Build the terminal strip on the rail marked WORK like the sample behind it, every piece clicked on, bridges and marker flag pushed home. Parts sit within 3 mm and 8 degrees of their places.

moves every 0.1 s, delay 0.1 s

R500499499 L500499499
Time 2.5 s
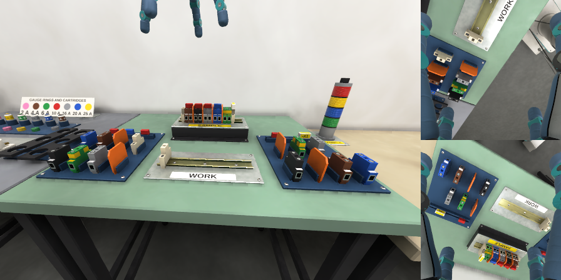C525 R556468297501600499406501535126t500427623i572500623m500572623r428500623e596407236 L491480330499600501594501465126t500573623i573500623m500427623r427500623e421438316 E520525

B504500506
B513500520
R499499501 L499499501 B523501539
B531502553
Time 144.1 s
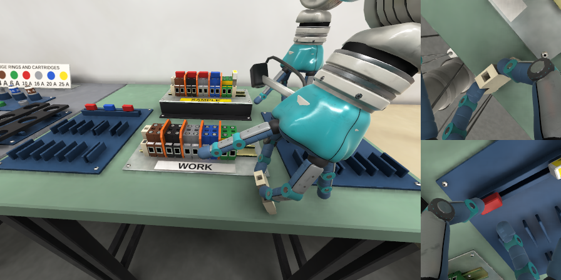C536 R554537347500600500519500402022t500482623i596500608m500517623r410500614e593462288 L522540288463593502507500600022t500518623i592500612m500482623r407500611e475464298 E507536

L501500499
L503499499500500499500
L505498499500500498500
L507498499500500496500
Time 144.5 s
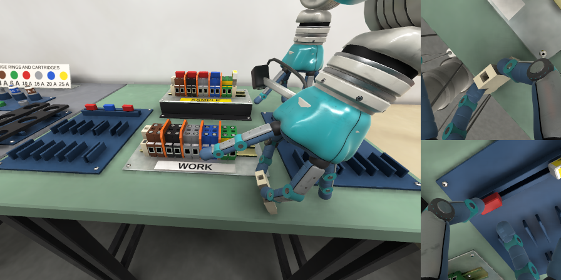C536 R554537347500600500519500402022t500482623i596500608m500517623r410500614e593462288 L523540288464593502507500600022t500518623i592500612m500482623r407500611e476465298 E507536

L507498499500500495500
L506499499500500496500
L506499499500500497500
L504499498500500497500
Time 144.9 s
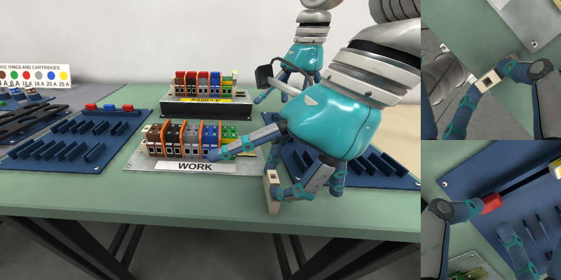C536 R554537347500600500519500402022t500482623i596500608m500517623r410500614e593462288 L526540287469595502507500600022t500517623i592500612m500482623r407500611e476464298 E507536

hold
L499499499500500500500m500502500
hold
L500499499
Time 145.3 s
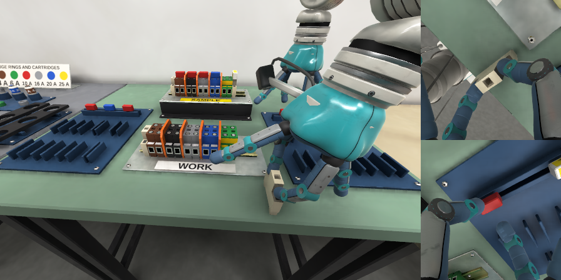C536 R554537347500600500519500402022t500482623i596500608m500517623r410500614e593462288 L527540287471596502507500600022t500517623i592500612m500482623r407500611e475464298 E507536

Lm500502499
Li501500499
Li501500500m500501500
Lt500501500m500498500
Lt500503500m500497500
Lt500505500i501500500m500496500
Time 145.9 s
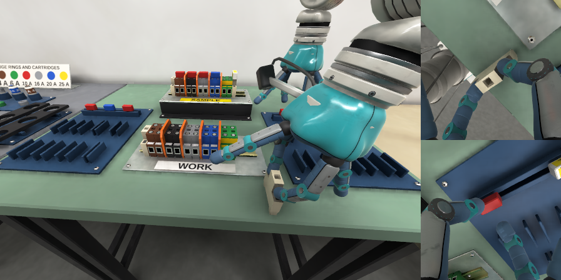C536 R554537347500600500519500402022t500482623i596500608m500517623r410500614e593462288 L527540287471596502507500600023t500518623i592500612m500482623r407500611e475464298 E507536

Lt500506500i501500499m500495500r499500500
Lt500505500i502500499r498500499
Lt500504500i502500498r498500498
hold
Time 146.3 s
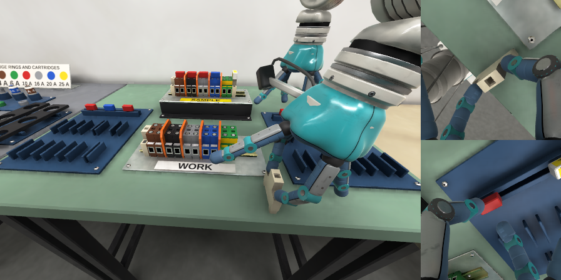C536 R554537347500600500519500402022t500482623i596500608m500517623r410500614e593462288 L527540287471596502507500600034t500524623i592500612m500477623r406500610e475464298 E507536

Li503500497
Lt500500501r499500499e499507501
Lt500501500r499500499e497514502
Lt500499500e493522503
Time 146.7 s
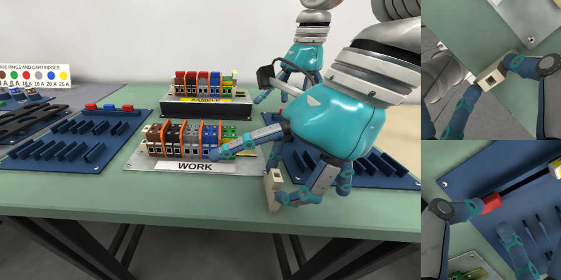C536 R554537347500600500519500402022t500482623i596500608m500517623r410500614e593462288 L527540287471596502507500600036t500525623i595500609m500476623r405500609e475465299 E507536

Lt500498500e493526502
Lt500498500e496525500
L501499498500501502500
L501498498500502503500
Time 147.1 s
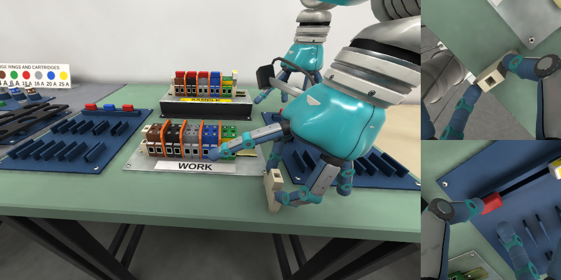C536 R554537347500600500519500402022t500482623i596500608m500517623r410500614e593462288 L527540287471596502507500600034t500524623i596500609m500476623r404500608e473475299 E507536

L502498498500503503500
L502498498500502503500
L501498498501501502500
hold
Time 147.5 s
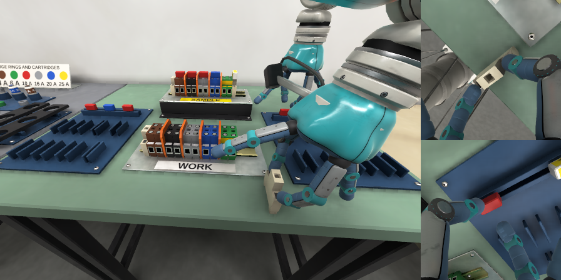C536 R554537347500600500519500402022t500482623i596500608m500517623r410500614e593462288 L527539287467594503510500599034t500523623i596500609m500476623r404500608e475475298 E507536

hold
hold
L500499500
L501499501t500496500m500504500
Lt500495500m500510500
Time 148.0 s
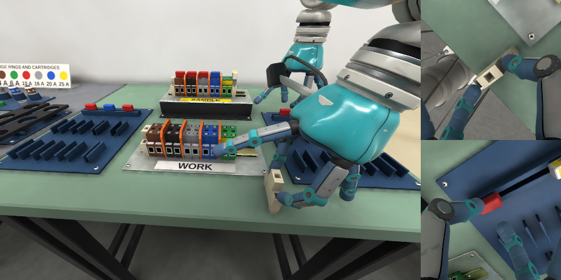C536 R554537347500600500519500402022t500482623i596500608m500517623r410500614e593462288 L527539287466594504511500599034t500523623i596500609m500476623r404500608e476475297 E507536

Lt500495500m500510500
Lt500495500m500505500
Lt500495500m500504500
Lt500488494i498500502m500518490r502500502
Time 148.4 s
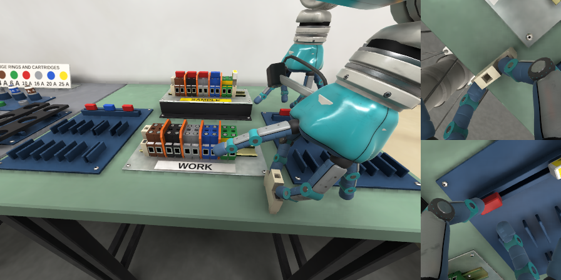C536 R554537347500600500519500402022t500482623i596500608m500517623r410500614e593462288 L528539287466594504511500599022t500519624i596500609m500483624r404500608e476475297 E507536

Lt500478485i496500504m500533476r505500504
Lt500475482i495500504m500536470
Lt500478485i495500504m500533475r505500504
Lt500476484i495500504m500535472r505500504
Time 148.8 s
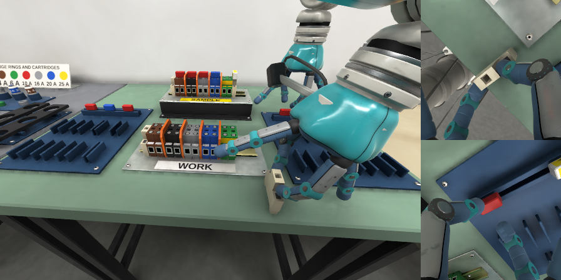C536 R554537347500600500519500402022t500482623i596500608m500517623r410500614e593462288 L528539287466594504511500599018t500516622i593500611m500485623r407500611e476475297 E507536

Lt500475483i495500504m500537469r505500504
Li494500504m500538468r506500504
L500497500t500475482i494500504r506500504
L500492500r506500504
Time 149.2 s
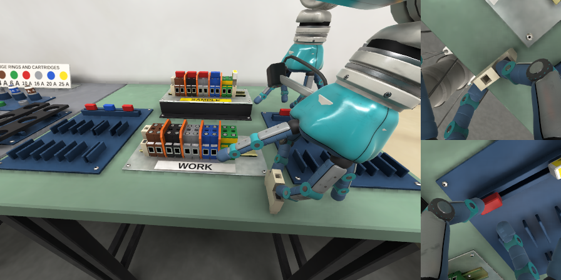C536 R554537347500600500519500402022t500482623i596500608m500517623r410500614e593462288 L528539287466594504511500599017t500516622i587500616m500485623r413500615e476475297 E507536

L499486501i495500503r506500503e499488502
L496482511r506500503e495481505
L493482524500499500500e491482507
L491487535499498500500t500474482i498500501m500538467r505500502
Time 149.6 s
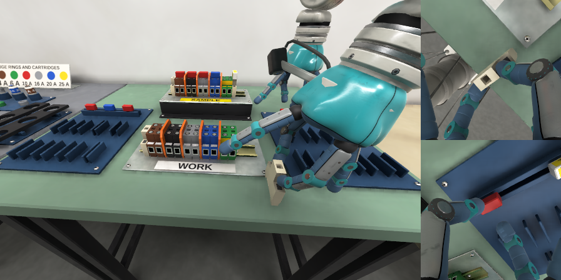C536 R554537347500600500519500402022t500482623i596500608m500517623r410500614e593462288 L527534289466594504511500599017t500515622i582500619m500485623r420500620e475470298 E507536

L489492541500497500500
L489498540500497500500
L491501534500498500500i498500501
L493504524
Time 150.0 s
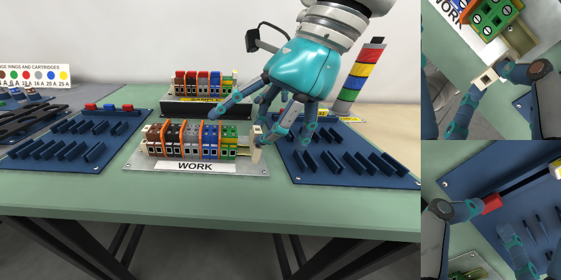C536 R554537347500600500519500402022t500482623i596500608m500517623r410500614e593462288 L523531306466594502507500600017t500515622i580500620m500485623r424500621e470467301 E507536

L496505513501499499500
L498503505
hold
L500498499
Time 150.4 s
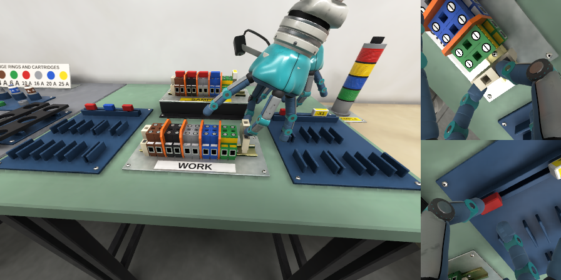C536 R554537347500600500519500402022t500482623i596500608m500517623r410500614e593462288 L521533313467594502505500600017t500515622i578500621m500485623r425500622e469468302 E507536

hold
R500499499 L500499499500500501500
R499504500 L497503499499500502500
R499508500 L495506499498500502500
R499510500 L496508499498499501500
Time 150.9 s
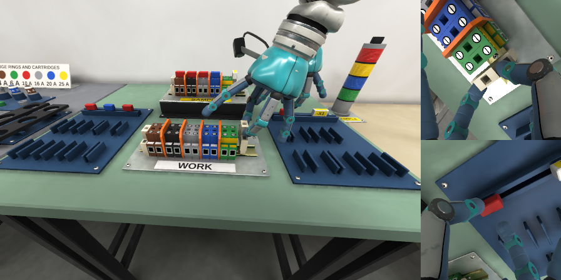C536 R554538347500600500519500402022t500482623i596500608m500517623r410500614e593463288 L520534313465594501505501600017t500515622i578500621m500485623r425500622e469469302 E507536

R500510499t500505500m500496500r494500495 L498508499
R500508499m500495500 L499508499
R500505499t500506500m500495500 L500508499
Rt500505500m500495500 L500509499
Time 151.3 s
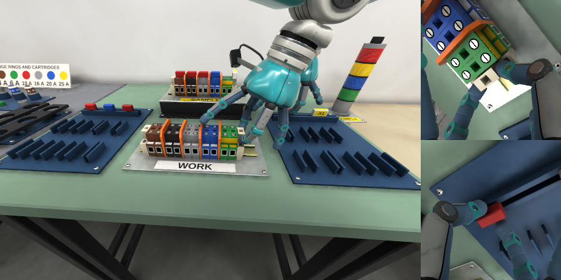C536 R554543347500600500519500402015t500486623i596500608m500514623r406500611e592465289 L519538313464593499504502600017t500515622i578500621m500485623r425500622e469471302 E507536

Rt500508496i499500501m500488494r499500499 L499513499
Rt500516490i496500504m500477485r502500502 Lt500473480i499500500m500539466
Rt500517489i495500504m500476484r506500505 Lt500472479m500540464
R501495501t500516491i495500504m500479487r507500506 L500506499t500471477i499500500m500542461
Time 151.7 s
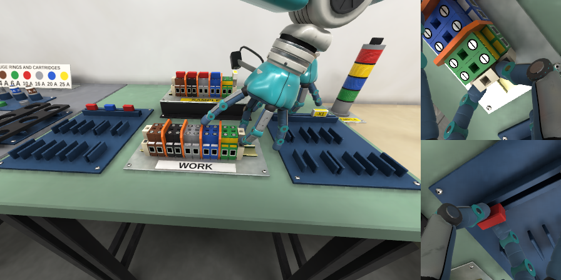C536 R554543347500600500519500402007t500490623i595500610m500510622r406500611e592466289 L519539314464593500504502600017t500515621i578500621m500485622r425500622e470472302 E507536

R500489500t500516489i495500504m500478485r507500505 L500500498t500470476i498500501m500543458
R500481500t500517489i495500504r505500504 L500497498t500469475m500543457
R500475500t500516490i494500504r503500502 L500495498
R500473499i494500504
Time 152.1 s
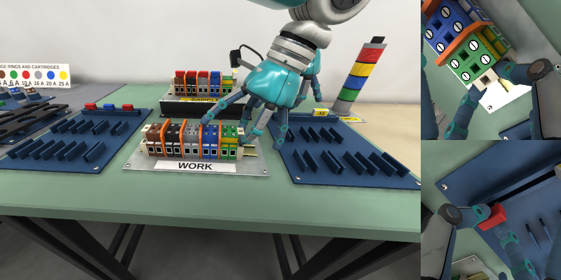C536 R554538347500600500519500402006t500490622i589500615m500510622r415500617e593463288 L519538313464593499504503600017t500515621i576500622m500485622r425500622e469471302 E507536

R500475498i494500504 Lt500469476m500543458
R500481498i494500503r499500500
R500487499
R500493499 L501496499t500470476m500542459
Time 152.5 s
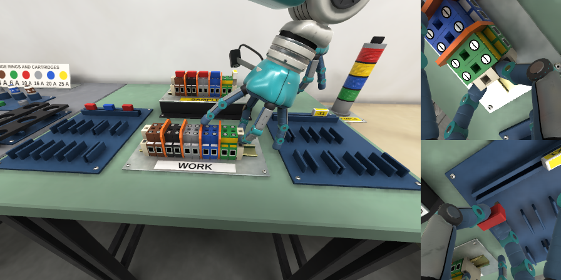C536 R553529347500600500519500402006t500490622i581500619m500510622r416500618e594458288 L519538313464593499504502600017t500515622i575500622m500485622r425500622e469471302 E507536

Ri496500502m500478486 Lt500470477m500542460
Ri496500502r502500501 Lt500471478m500541461
hold
Lt500477485m500534474
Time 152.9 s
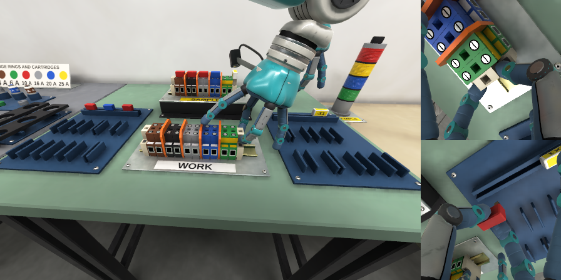C536 R554528347500600500519500402006t500490622i577500621m500510622r417500619e594457288 L519538313464593499504503600017t500515622i575500622m500485622r425500622e469471302 E507536

Rm500479486r503500501 L501497499t500492496m500514494
L501498499t500501500m500499500
Rr503500501 Lt500502500m500498500
Rr504500502 L500498499t500503499m500497499
L500492499t500503499m500497499
L497485500t500506500i510500495m500494499r491500495
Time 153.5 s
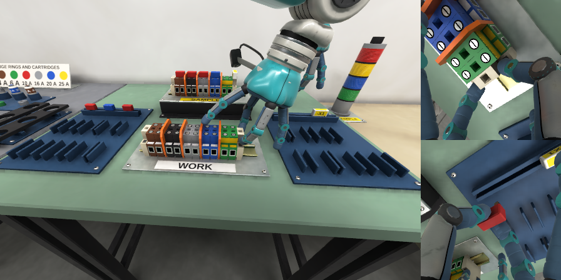C536 R554528347500600500519500402007t500490622i576500622m500510622r422500621e594457288 L519537313464593499504503600024t500519622i575500622m500482623r425500622e469471302 E507536

L487479505500500499500t500504501i514500492m500495500r486500492
L474477511500501498500i515500491
L463481517500501497500t500501501i512500491r487500492
R499498498 L456488519500500496500t500498501i509500492m500503501r490500493
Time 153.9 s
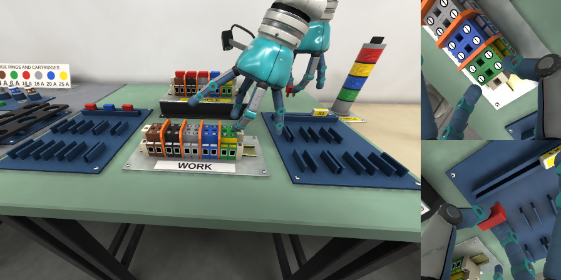C536 R554528347500600500519500402007t500490622i576500622m500510622r424500622e594457288 L514530316466594500505502600033t500523622i587500616m500477623r414500616e462466305 E507536

R494498495 L453493521500500496500t500496501
R487496492 L452496521500500496500m500504500
R475495486500501500500 L453498521500500495500t500497499m500504499
R466493481 L453499521500500494500t500489495i502500498m500516493r501500501
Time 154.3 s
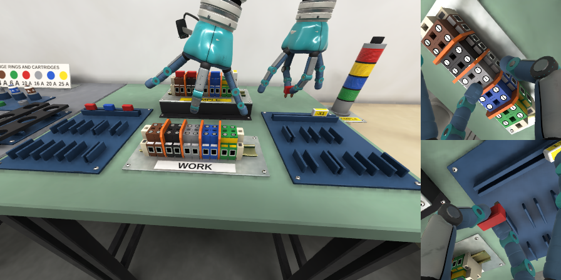C536 R551528345500600500519500402007t500490622i576500622m500510622r424500622e593457288 L494527325472596500506502600028t500520623i592500612m500479623r404500609e440463310 E507536

R460493477500502500500 L453501521500501494500t500496498i504500497m500506498r500500499
R456493475500502500500e481490503 L452502522500501494500t500491496i502500498m500513494r502500501
R455494474500502500500e478490503 L452502521501500494500t500505502i504500496m500494503r499500499
R454495474500503500500e475492503 L452502521501500494500t500504503r498500498
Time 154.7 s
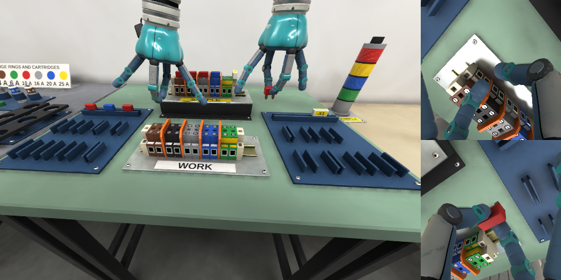C536 R534525336500600500516500401007t500490622i576500622m500510622r424500622e587453289 L474528335481598500507502600011t500513620i593500612m500489620r406500611e418463308 E507536

R455496474 L453504521500501495500t500506503i503500497r498500498
R455497474500502501500 L454505521500501495500r497500497
R455499474500503501500 L454505521500500495500m500498501
R456500475 L454506520501500496500r497500497
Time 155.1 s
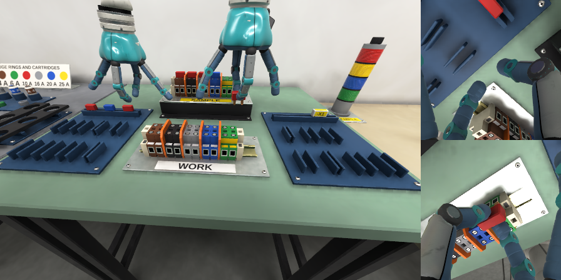C536 R515525325500600500512500401006t500490622i576500622m500510622r424500622e576451290 L453530345489599500507501600021t500518623i592500612m500484622r408500612e401464303 E507536

R460504477499501500500 L458507519501500497500
R466507480500501500500 L464507516500500498500
R478510487500501500500 L475506511500500499500
R490510494 L486504506
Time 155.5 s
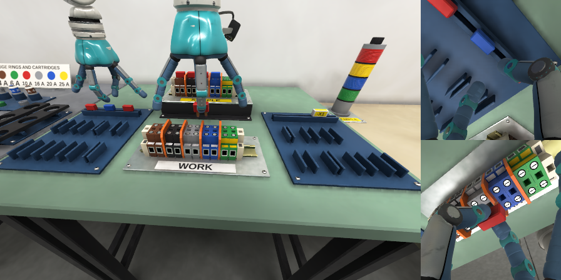C536 R497527315500600500510500400006t500490622i576500622m500510622r424500622e563451290 L435534353494600500507501600022t500518623i591500613m500483623r408500612e393466299 E507536

R497506497 L494501503
hold
hold
hold
